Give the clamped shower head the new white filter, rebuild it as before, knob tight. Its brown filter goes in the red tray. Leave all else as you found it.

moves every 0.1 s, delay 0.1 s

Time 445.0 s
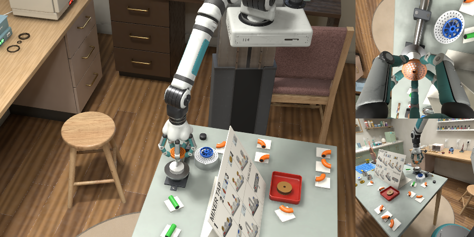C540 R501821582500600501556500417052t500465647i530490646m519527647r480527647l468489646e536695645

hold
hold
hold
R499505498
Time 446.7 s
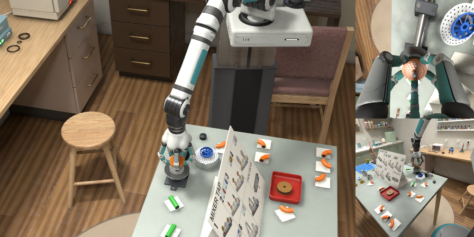C540 R501832582500600500556500417052t500465646i530490647m519527647r480527647l468489646e535702643

R498513498t500506498i493503497m497493497r505493497l507502497
R498508498t500502499i498501499m499498499r502497499l502501499
Rt500499500i501500500m500501500r499500500l499500500
Rr499500500
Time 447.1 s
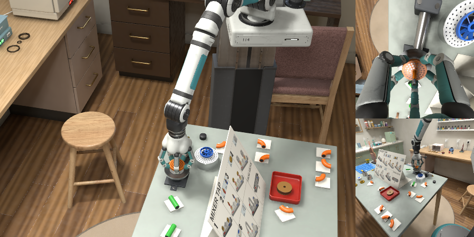C540 R501835582500600500556500417053t500465647i531490647m520527647r480528647l468489646e535704642

Rt500499500m500501500r499501500l499500500
Rt500499500i501500500m501501500l499500500
Rt500497500i503499500m502502500r498503500l497499500
Rt500495500i507498500m504505500r497505500l495498500
Rt500496500m503504500r498504500l496499500
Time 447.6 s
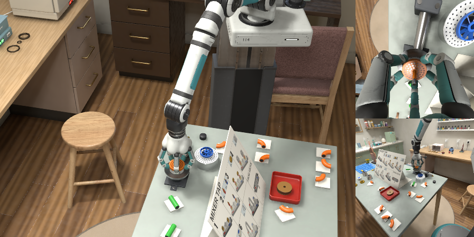C540 R501835582500600500556500417057t500463647i533490647m521529647r478529647l466489646e535704642

Rt500499500m502503499
Rm501501499
hold
Rr500500499
hold
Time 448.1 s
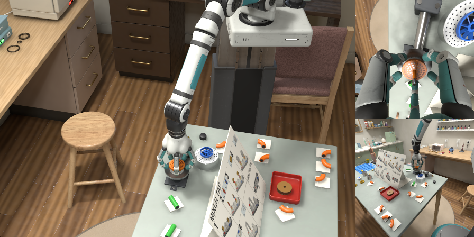C540 R501834582500600500556500417065t500460647i539488647m524533646r477533646l462488647e535704642

hold
R498497498t500497500i503499500m502502500r498502500l497499500
R498489498
R499478498t500497500r498502500l497499500
R499471498
R502468500
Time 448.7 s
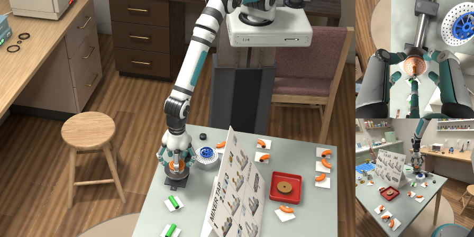C540 R501829582500600500556500417070t500457647i541487647m525535646r475534646l459487647e535700643

R506470504t500502500i497501499m499499500r501499500l502501500
R518479512i498500499r501499500l501500500
R530490521t500504499i494502498m497496499r503496499l505502499
R538499528t500501500i499500500m500499500r500499500l501500500
